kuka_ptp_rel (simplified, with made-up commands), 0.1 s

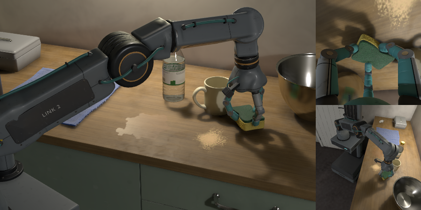R joints -67 63 30 -29 95 -112, 338 657 47, 6 11 -99, -87 50 1, 50, tips 0 -33 147, 29 16 147, -28 16 147. Torso joints 405. Camera 940 -411 723, -57 67 -47, 76 65 -1

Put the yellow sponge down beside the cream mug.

PTP_REL {A1 0.13, A2 0.53, A3 -0.35, A4 0.25, A5 0.18, A6 -0.64}
GRIP(35.1)
